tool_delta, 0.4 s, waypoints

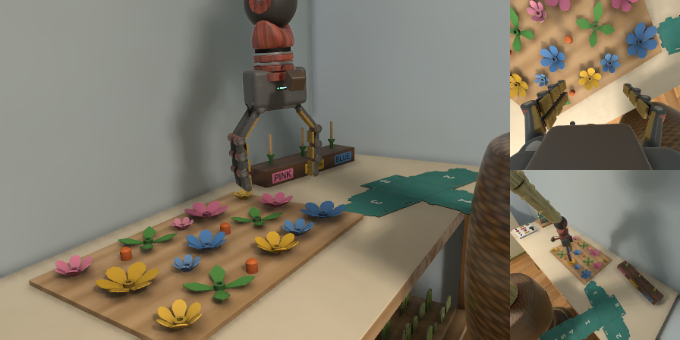R 31 215 757, 2 100 1, 92 -2 38, 115. Base. Camera 350, -1 26 97, 100 5 0

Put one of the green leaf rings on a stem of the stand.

R419368558502500525500 B500500500
